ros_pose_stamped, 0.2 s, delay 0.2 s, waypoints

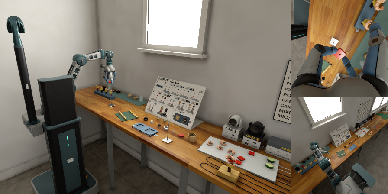R 50 -580 1099, 0 0 -100, -40 -92 0, 27, tips 0 -22 157, 111 0 148, 0 24 157, -111 0 148. Base. Camera -1467 442 1558, 66 -67 -33, -71 -71 2
pose: {position: {x: 0.0505, y: -0.5799, z: 1.0988}, orientation: {x: -0.979, y: 0.205, z: 0.002, w: 0.002}}
gripper: {position: 0.0272}
thumb: {thumb_x: 0.0000, thumb_y: -0.0222, thumb_z: 0.1571}
index: {index_x: 0.1110, index_y: 0.0000, index_z: 0.1480}
middle: {middle_x: 0.0000, middle_y: 0.0240, middle_z: 0.1571}
ring: {ring_x: -0.1115, ring_y: 0.0000, ring_z: 0.1477}
base: {forward: 0.0000, left: 0.0000, turn_left: 0.000}

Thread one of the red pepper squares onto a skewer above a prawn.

pose: {position: {x: 0.0502, y: -0.5799, z: 1.0995}, orientation: {x: -0.979, y: 0.205, z: 0.002, w: 0.002}}
gripper: {position: 0.0131}
thumb: {thumb_x: 0.0000, thumb_y: -0.0197, thumb_z: 0.1562}
index: {index_x: 0.1117, index_y: 0.0000, index_z: 0.1473}
middle: {middle_x: 0.0000, middle_y: 0.0202, middle_z: 0.1558}
ring: {ring_x: -0.1112, ring_y: 0.0000, ring_z: 0.1479}
base: {forward: 0.0923, left: -0.0003, turn_left: -0.006}
